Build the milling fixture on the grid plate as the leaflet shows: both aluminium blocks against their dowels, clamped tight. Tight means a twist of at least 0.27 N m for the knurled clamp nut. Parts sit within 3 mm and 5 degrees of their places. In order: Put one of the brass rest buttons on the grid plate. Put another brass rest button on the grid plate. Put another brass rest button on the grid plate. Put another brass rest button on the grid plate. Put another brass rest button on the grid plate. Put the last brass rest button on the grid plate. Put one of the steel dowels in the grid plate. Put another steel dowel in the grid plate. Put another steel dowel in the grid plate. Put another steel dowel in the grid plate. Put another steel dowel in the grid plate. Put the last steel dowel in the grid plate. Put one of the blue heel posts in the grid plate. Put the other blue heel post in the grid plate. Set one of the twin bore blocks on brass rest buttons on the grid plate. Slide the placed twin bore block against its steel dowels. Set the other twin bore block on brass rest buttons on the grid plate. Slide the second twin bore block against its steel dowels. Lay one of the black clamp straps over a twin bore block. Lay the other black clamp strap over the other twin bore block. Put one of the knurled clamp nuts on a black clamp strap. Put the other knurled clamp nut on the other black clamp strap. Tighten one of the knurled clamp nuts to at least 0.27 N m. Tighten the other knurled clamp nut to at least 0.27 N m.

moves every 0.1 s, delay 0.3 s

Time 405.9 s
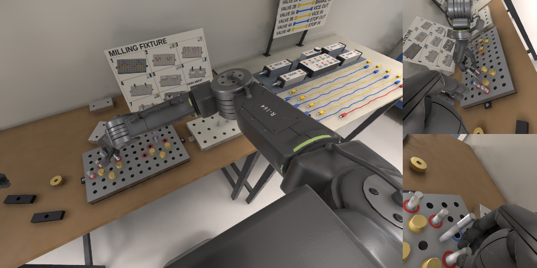C552 R426628329495600503412494547004t513532604i520548605m506548605r491535547l482535543e521565331 L384592277500600500438500421081t513510603i518411604m503410605r489410602l476412586e380549187

hold
hold
hold
hold
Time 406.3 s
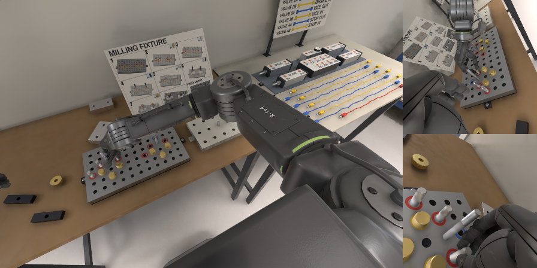C552 R426631329495600503412494546004t513531604i520548605m505547605r491536547l482535542e521566330 L384592277500600500438500421081t513510603i518411604m503410605r489410602l476412586e380549187

Rt500506498i499497499m500497499
Rt500499500i500499500m500499500
Ri500501500m500501500
R501496500t500498500i500501500m500502500
R501483500t500498500i500502500m500502500
R504467501t500501500i500499500m500499500e502479505
R516452506500499500500t500495500i500505500m500505500r500500501l500500501e517468511
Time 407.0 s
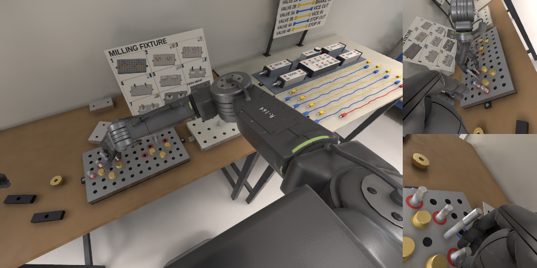C552 R426631329495600503412494547006t513530604i521549606m505548605r491536547l482535542e521567330 L384592277500600500438500421081t513510603i518411604m503410605r489410602l476412586e380549187

R532447512500498499500t500494500i499506500m500506500r500499503l500499503e531463514
R552458522m500506500r500497504l501497503e551471515
R567475529499498499500r500499505l500499503e567478513
R577491533499498498500e575488508
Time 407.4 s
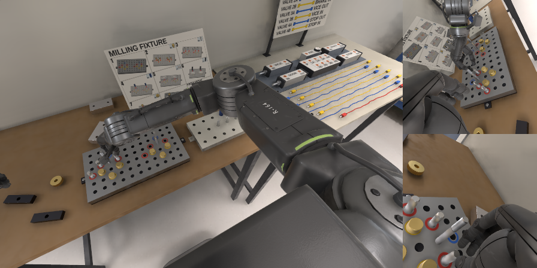C552 R427625329495600503412494547008t513529604i521550606m505549605r491536547l482535542e523562332 L384592277500600500438500421081t513510603i518411604m503410605r489410602l476412586e380549187

R582500535499498498500r500500502l500500501e577490502
R583503535499498498500r500500502l500500501
R583504535499498498500l500500501
R583504535499498498500r500500502l501500501
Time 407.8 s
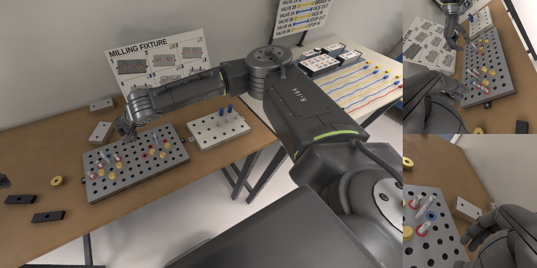C552 R445613337496600503411495545020t513523604i520556606m505556605r491534552l481533546e542554336 L384592277500600500438500421081t513510603i518411604m503410605r489410602l476412586e380549188

R583505536499498498500l501500501
R583505536499498499500l500500501e563494476
R583505536499498499500r500500501l500500501
R583504536499498499500l500500501
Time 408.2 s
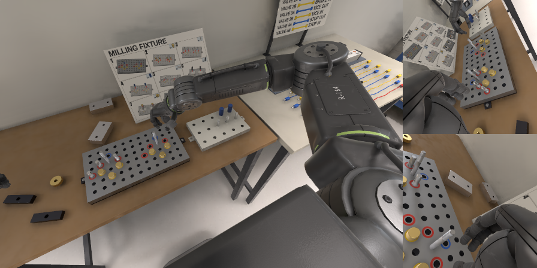C552 R471614349497600502410497542021t513523604i520556606m505556605r491534554l482533548e566551334 L384592277500600500438500421081t513510603i518411604m503410605r489410602l476412586e380549187

R581506534499498498500
R572518531499498498500l500500501
R559531525
R538540516
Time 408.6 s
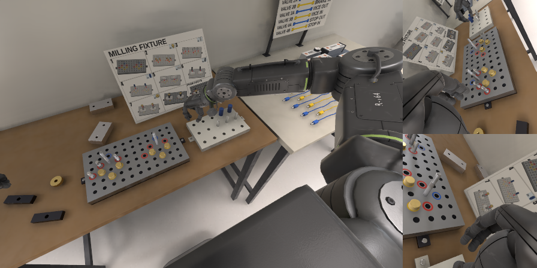C552 R497616360498600501408498540021t513523604i520556606m505556605r492534555l482533549e586551325 L384592277500600500438500421081t513510603i518411604m503410605r489410602l476412586e380549187

R520539508
R508527503
R503514500
hold
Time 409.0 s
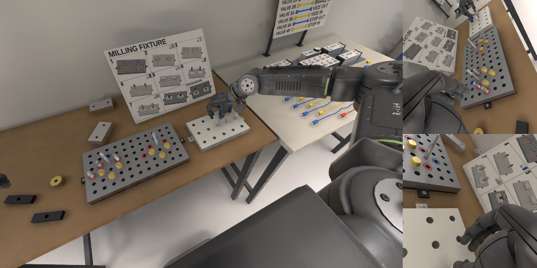C552 R517624370499600500408500539021t513523604i520556606m505556605r492534556l482533550e594554320 L383592277500600500438500421081t513510603i518411604m503410605r489410602l476412586e379549188

hold
hold
hold
hold
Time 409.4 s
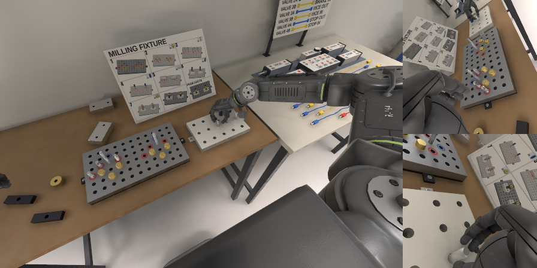C552 R519631370500600500408500539021t513523604i520556606m505556605r492534556l482533550e594556320 L384592277500600500438500421081t513510603i518411604m503410605r489410602l476412586e380549187

hold
R499499499
hold
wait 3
R500501499t500504500i500495499m500495500
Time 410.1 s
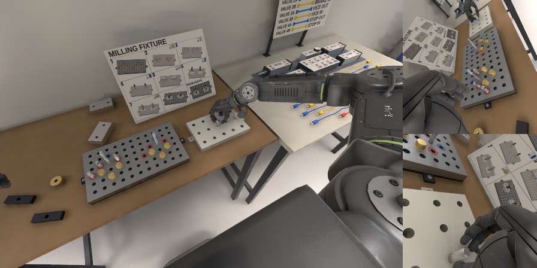C552 R519631370500600500408500539021t513523604i520556606m505556605r492534556l482533550e593556320 L384592277500600500438500421081t513510603i518411604m503410605r489410602l476412586e379549187

Ri500493499
R500502499t499504500i500494500m500495500
Rt499503500i500496500m500495500
Rt500503500i500496500m500495500
Rt500504500m500497500
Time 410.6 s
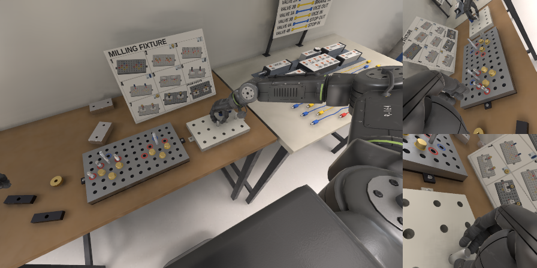C552 R519631370500600500408500539013t513526604i520551605m505552605r492534556l482533550e593556320 L384592277500600500438500421081t513510603i518411604m503410605r489410602l476412586e379549187

Rt500501500i500499500
Rt501506498i499498499m500497498r500500499
Rt501511496i499495498m500494497r500500497l501500498
R501499499t501514494i499493497m499493496
R500495499t501513495
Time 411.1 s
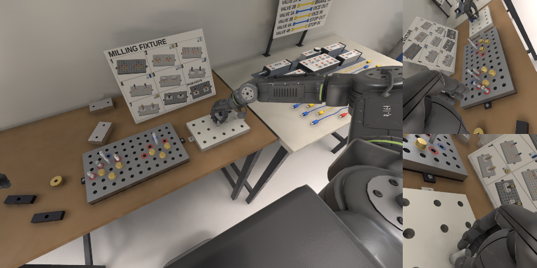C552 R519632370500600500408500539007t513528605i520548606m505548606r492534556l482533550e593556320 L384592277500600500438500421081t513510603i518411604m503410605r489410602l476412586e379549187

R500489498i498493497m500493497r500500498l500500498e501494500
R499477498t501512496i498492497r500500498e504489498
R495465496500499500500r500500498l500500498
R478461487
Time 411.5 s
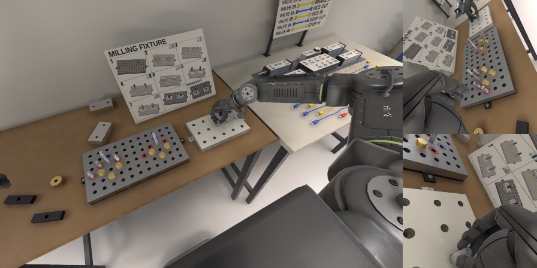C552 R519631370500600500408500539003t513531603i521547605m505547605r492534553l482533548e593556320 L384592277500600500438500421081t513510603i518411604m503410605r489410602l476412586e379549187

R459463476500498501500t501510497m499495498r500500498l501501498
R441475467500498501500t501512496r500500498
R430485462500497502500r500501498l500501498
R425492459m500494497r500501498e457495527
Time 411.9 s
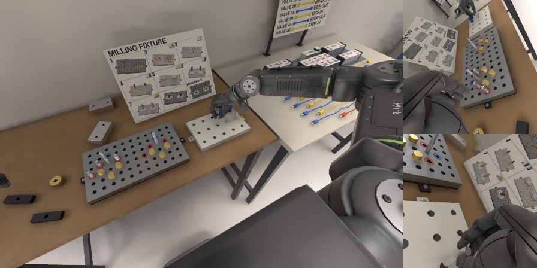C552 R517622369500600500408500538003t513531603i521547605m506546605r492534551l482533546e594552319 L384592277500600500438500421081t513510603i518411604m503410605r489410602l476412586e379549187

R424495457501497502500e451497528
R424496456501497502500e444499527
R424496456501497502500
R424496457500497502500
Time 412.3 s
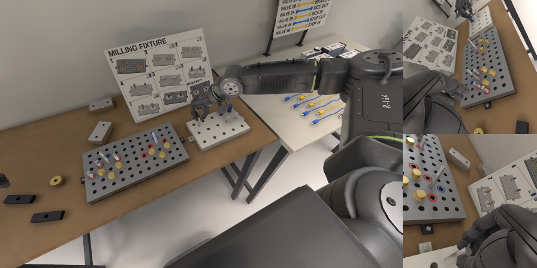C552 R497616358499600500407499536003t512531604i521547605m505546605r492534548l482535543e586550326 L384592277500600500439500421081t513510603i518411604m503410605r489410602l476412586e379549188

R425498458500498502500
R430507460500498502500e434513511
R439517465501498503500e439519505
R458527475e455521501
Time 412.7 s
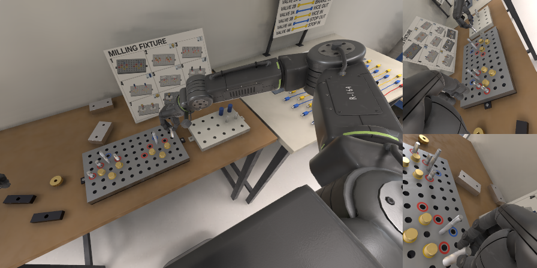C552 R472615345498600501406498533003t512531604i521547605m505546605r492535548l482535543e567550334 L384592277500600500439500421081t513510603i518411604m503410605r489410602l476412586e380549187

R478530486e472524498
R493524495
R500514499
hold
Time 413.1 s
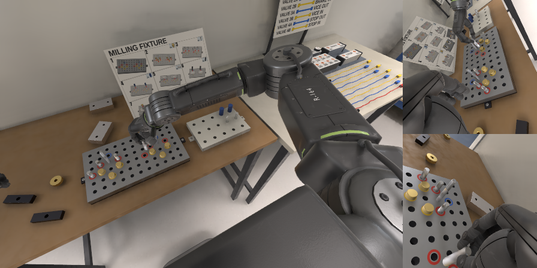C552 R453618334497600501405496531003t512531604i521547605m505546605r492535548l482535543e547555336 L384592277500600500439500421081t513510603i518411604m503410605r489410602l476412586e380548187

hold
hold
Ri497491497r500501499
hold
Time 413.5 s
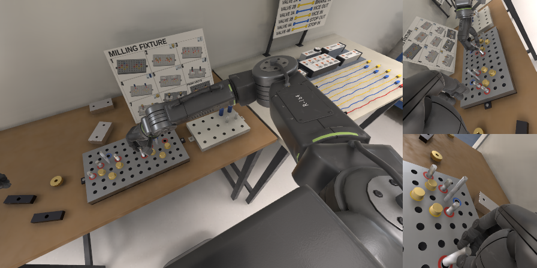C552 R449625332495600502405495530003t512531604i521547605m505546605r492535548l482535543e544560336 L384592277500600500438500421081t513510603i518411604m503410605r489410602l476412586e380549187

hold
R503499500
hold
hold
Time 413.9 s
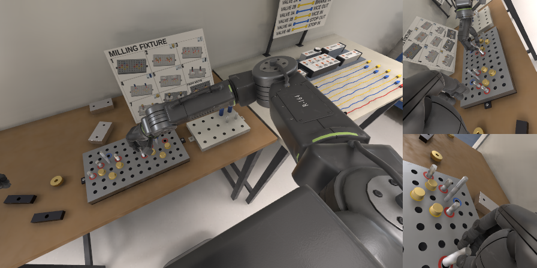C552 R449625332495600502405495530003t512531604i520547605m505546605r492535547l482535543e545560336 L384592277500600500439500421081t513510603i518411604m503410605r489410602l476412586e380549187

hold
hold
R502500500
R502501501501500500500
hold
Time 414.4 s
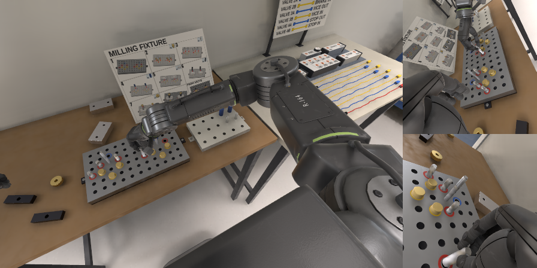C552 R449625332495600502405495530003t512531604i520547605m505546605r492535547l482535543e545560336 L384592277500600500438500421081t513510603i518411604m503410605r489410602l476412586e380549187

hold
R501501500
R501502499
R501503499i498490496m500495498r499501500
R501503499
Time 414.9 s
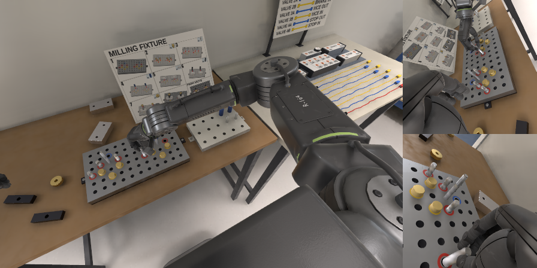C552 R449626333495600503405495530003t512531604i520547605m505546605r492535547l482535543e545560336 L384592277500600500438500421081t513510603i518411604m503410605r489410602l476412586e380549187

R501504499
R502505499
R502506499
R502506499
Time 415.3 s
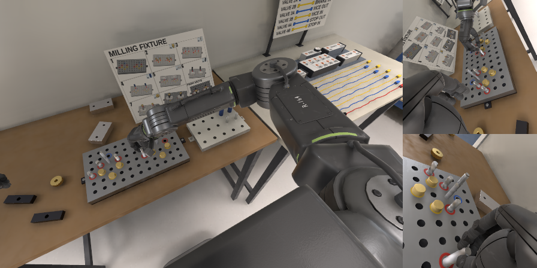C552 R449627333495600502405495530003t512531604i520547605m505546605r491536547l482535543e545561336 L384592277500600500438500421081t513510603i518411604m503410605r489410602l476412586e380549187

R502507499
R502507499
R502507499
R502506499
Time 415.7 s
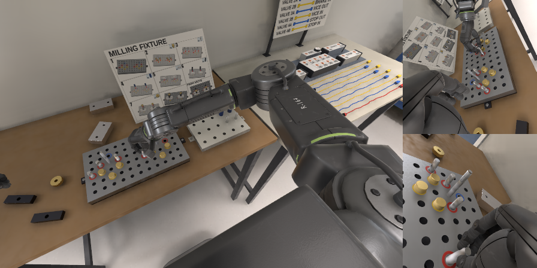C552 R449629332495600503405495530003t512531604i520547605m505546605r491536547l482535543e545562335 L384592277500600500438500421081t513510603i518411604m503410605r489410602l476412586e380549187

hold
hold
hold
Rt502509497i498493497m500496498
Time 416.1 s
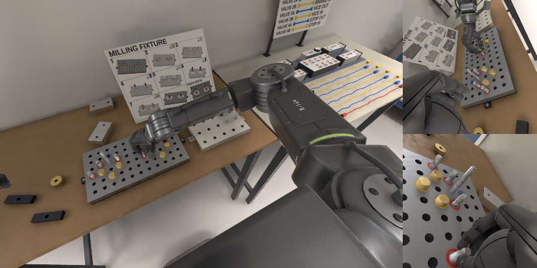C552 R449631332495600503405495530003t512531604i520547605m505546605r491536547l482535543e545564335 L384592277500600500438500421081t513510603i518411604m503410605r489410602l476412586e380549187

R501499499t500503499i499497499m500499499
Rt500499500i500501500m500501500
R501497499t500499500i500501500m500501500
R502484499t500498500i500502500m500502500
R504467501t500501500i500499500m500501500
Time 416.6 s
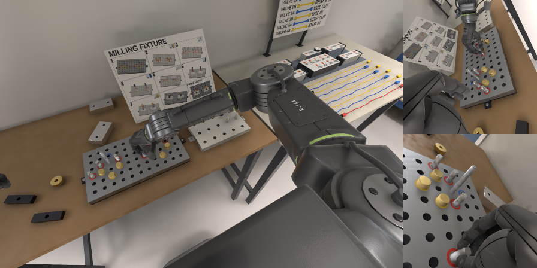C552 R449632332495600503405495530004t513530604i521547605m505546605r491536547l482535543e545564335 L384592277500600500438500421081t513510603i518411604m503410605r489410602l476412586e380549187

R516452508t500497500i500502500m500503500e518467504
R532447516t500494500i500507500m500508500r500498502l500500501e533461502
R552461526499500499500i499507500r500498503l500499504 Le499500502
R567479534r500499506
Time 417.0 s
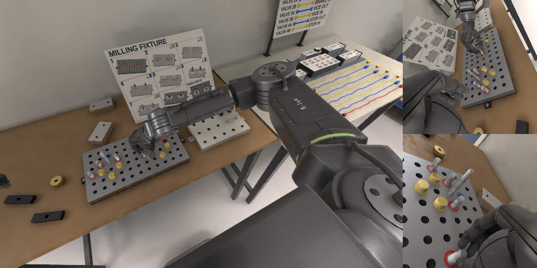C552 R450629332495600502405495530008t512528604i521550606m505548605r491536547l482535543e545562335 L384592277500600500438500421081t513510603i518411604m503410605r489410602l476412586e380549187

R576496539499500498500e567487487
R579503542r500500504l500500501e565491482
R580506542499500498500l500500501e561493479
R580508542l500500501e556498476
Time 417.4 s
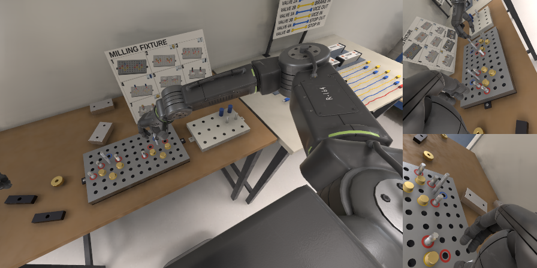C552 R463615339496600502405495530020t512523604i520556606m505556605r491534551l482534546e560552336 L384593277500600500438500421081t513510603i518411604m503410605r489410602l476412586e380549188

R580508542499500498500r500500501l501500501e550501475
R580507542l501500501e544505474
R580507542499500498500e538505475
R579509541l500500501
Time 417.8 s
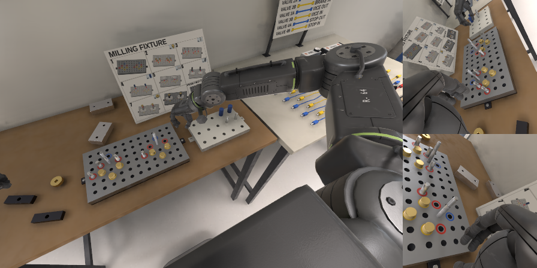C552 R487616353497600501405497530021t512523604i520556606m505556605r491534555l481534548e580550329 L384593277500600500438500421081t513510603i518411604m503410605r489410602l476412586e380549187

R573515538
R563523533500500498500
R543531522
R523533511
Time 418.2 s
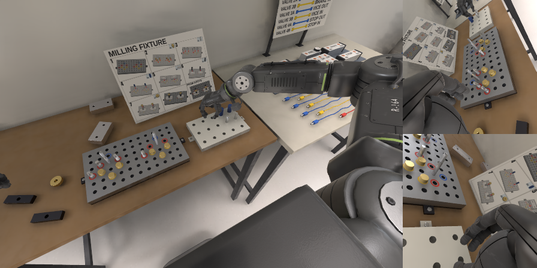C552 R512618367499600500405499530021t512523604i520556606m505556605r491534555l482534549e593551321 L384592277500600500439500421081t513510603i518411604m503410605r489410602l476412586e379549187

R509525503
R502514500
hold
hold
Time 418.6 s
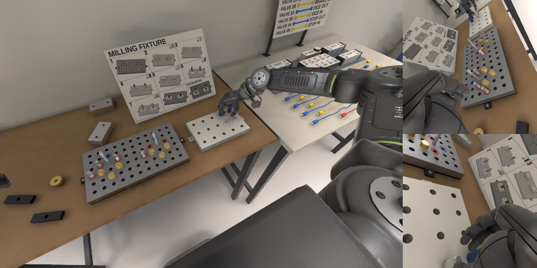C552 R529627375500600500405500530021t512523604i520556606m505556605r491534555l482534549e596555318 L383592277500600500439500421081t513510603i518411604m503410605r489410602l476412586e379549187

hold
hold
hold
hold
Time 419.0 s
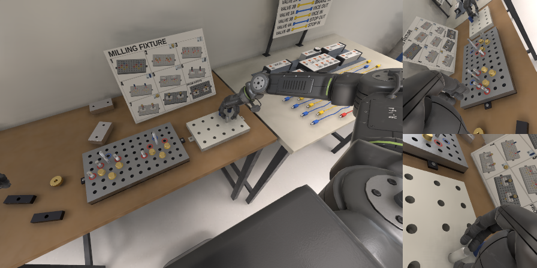C552 R529631376500600500405500530021t512523604i520556606m505556605r491534555l482534549e595556319 L384592277500600500439500421081t513510603i518411604m503410605r489410602l476412586e379549187

R499499498
hold
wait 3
R500500499t500504501i500495500m500495500l501499501
R500501499i500494500
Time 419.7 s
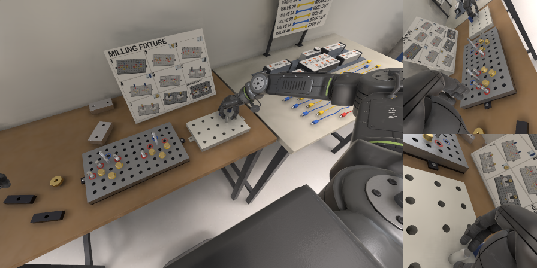C552 R529631375501600500405500530021t512523604i520556606m505556605r491534555l482534549e595556319 L384592277500600500438500421081t513510603i518411604m503410605r489410602l476412586e379549187

Rt500504500i500494500m500495500
Rt500506500i500494500m500495500
Rt500506500m500495500
Rt500501499i500498499m500499499
Rt501506497i499495498m500497498r500500499l500500499
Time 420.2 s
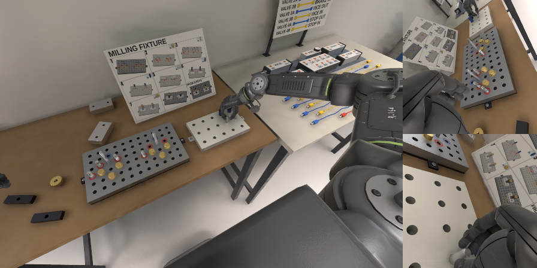C552 R529631375500600500405500530011t513527605i520550606m505551605r491534555l482533550e595556319 L384592277500600500438500421081t513510603i518411604m503410605r489410602l476412586e379549187

Rt501512495i499494497m500495497r500500497l500500498
R500496499t502514495i499493497m500494497l501500498
R500490499t501509497i499496498m500495498l501500498
R499478499t501508498i499496499m499495498r500500498l501500498
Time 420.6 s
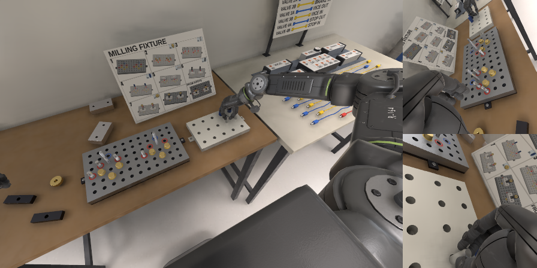C552 R529631375500600500405500530006t513529604i520547605m505548605r491534555l482533550e595556319 L384592277500600500438500421081t513510603i518411604m503410605r489410602l476412586e379549187

R495468497r500500498l500500498
R479462490500499501500r500500498l500500498e501485501
R460462481
R443467474500499501500r500500498l500501498
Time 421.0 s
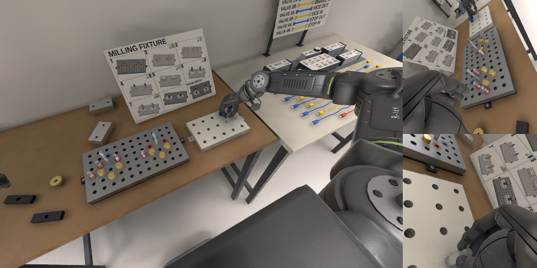C552 R529627375500600500405500530004t513530604i520546605m505548605r491534552l483533547e596556318 L384592277500600500438500421081t513510603i518411604m503410605r489410602l476412586e379549187

R433472470500499501500t501510497m500495498r500501498
R428475468500499502500t501512496i498495498m500494497r500501498
R427476467t501513495i498494498m500493497r500501498l500501499e465487523
R427476467500499502500e459484524
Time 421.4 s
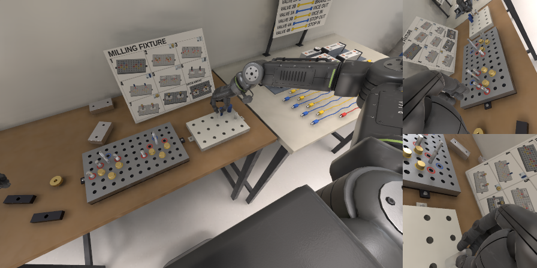C552 R519617371500600500404500530004t513530604i520546605m505548605r492534550l482533545e594551319 L383592277500600500438500421081t513510603i518411604m503410605r489410602l476412586e379549188

R428476467500498502500r500501499l500501499e453484524
R428477467t501512496e450483522
R428477467501499502500
R427478467501499502500t500509497i499495498m500494497r500501499
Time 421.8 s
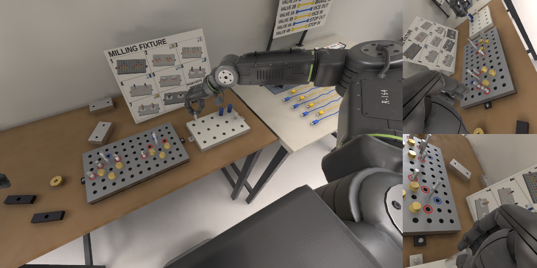C552 R492609360498600500404498529003t513531604i520546605m505548605r492535548l482535543e584547326 L384592277500600500438500421081t513510603i518411604m503410605r489410602l476412586e380549187

R429483468t500511496i499494498m500493497
R437504471500499502500t501512496
R448528476500499502500e448513508
R467551484e462525505
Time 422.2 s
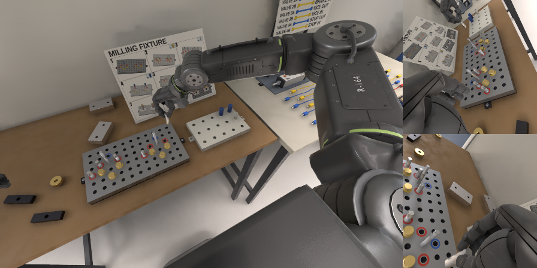C552 R469601350497600501404497527004t513531604i520546605m505548605r492536547l482535543e568542333 L384592277500600500438500421081t513510603i518411604m503410605r489410602l476412586e380549187

R484562492 Le500499501
R496558497
R502546499
R503530499
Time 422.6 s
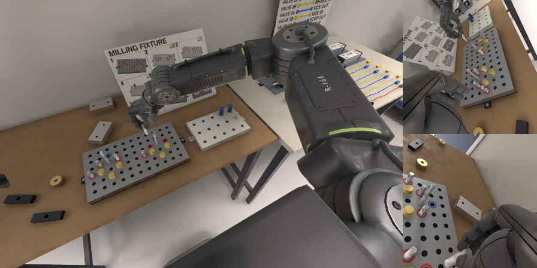C552 R453610343496600501404496526004t513531604i520546605m505548605r492536547l482535543e550544336 L384592277500600500439500421081t513510603i518411604m503410605r489410602l476412586e380548188

hold
hold
hold
hold
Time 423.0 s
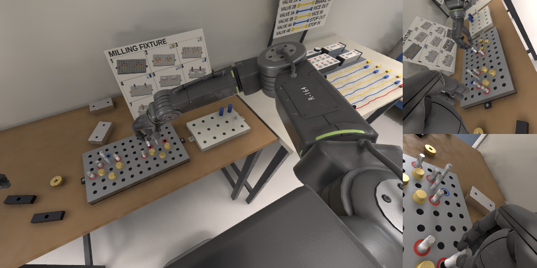C552 R452625342496600501404496526004t513531604i520546605m505548605r492536547l482535543e546553336 L384592277500600500438500421081t513510603i518411604m503410605r489410602l476412586e380549187

hold
hold
hold
R503500500
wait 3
